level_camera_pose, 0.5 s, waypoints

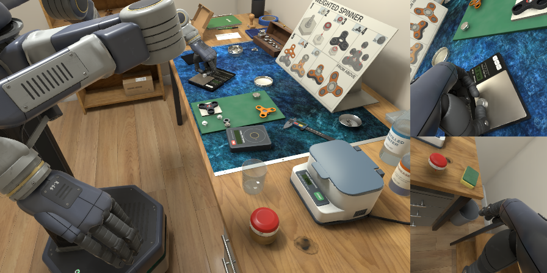R -184 407 247, 0 100 0, 97 0 -26, 96, tips 15 -12 123, 21 106 124, 4 106 125, -13 107 122, -28 104 102. L -26 571 1063, -1 100 0, -84 -1 54, 6, tips 18 -32 106, 18 -62 108, 6 -43 74, -10 -40 65, -21 -39 58. Base. Camera 594, -3 65 76, 100 5 0
R454602312500600500597500474096t500500500i500500500m500500500r500500500l500500500 L493643516499600500416499554006t500500500i500500500m500500500r500500500l500500500 B500500500

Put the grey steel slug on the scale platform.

L493638511499600500416500554009t500502500i500498499l500500501
